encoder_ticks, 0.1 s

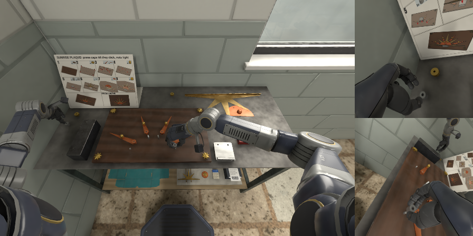R joints 36 59 -99 91 79 -47 -33, 418 10 63, 0 4 -100, 12 99 4, 8, tips 15 35 124, 24 59 125, 7 58 125, -10 42 56, -22 42 51. L joints 61 61 -68 40 43 -43 19, 572 617 54, 2 2 -100, -79 -61 -3, 25, tips 15 -27 124, 23 -67 125, 6 -66 125, -10 -40 66, -21 -39 60. Torso joints 627. Base. Head 0 53. Camera 108 2 680, 60 0 -80, 0 -100 0
2461,2722,916,3082,2945,1510,1677,8,15,35,124,24,59,125,7,58,125,-10,42,56,-22,42,51,2746,2745,1274,2501,2541,1554,2265,25,15,-27,124,23,-67,125,6,-66,125,-10,-40,66,-21,-39,60,627,0,0,2048,2048,2648

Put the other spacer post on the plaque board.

2463,2711,912,3068,2947,1516,1659,0,16,52,119,23,51,122,6,50,121,-11,42,56,-22,42,51,2746,2745,1274,2501,2541,1554,2266,25,15,-27,124,23,-67,125,6,-66,124,-10,-40,66,-21,-39,60,627,0,0,2048,2048,2648
